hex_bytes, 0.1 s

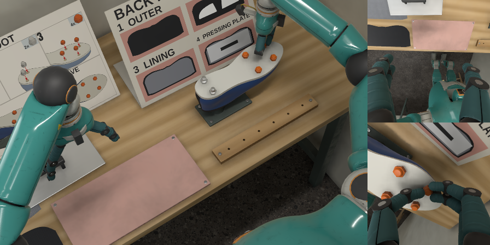R 170 1248 1001, 0 100 1, 34 0 94, 7, tips 0 -15 130, 12 8 131, -12 9 130. L -246 1029 559, 0 100 0, 86 0 52, 126, tips 0 75 145, 12 -74 147, -12 -74 147. Base. Camera 1386, -3 85 52, 100 4 0

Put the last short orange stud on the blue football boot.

800800800814813AACFFF800800800800800800800800800800800800800800800000800800800800800800800800800800800800
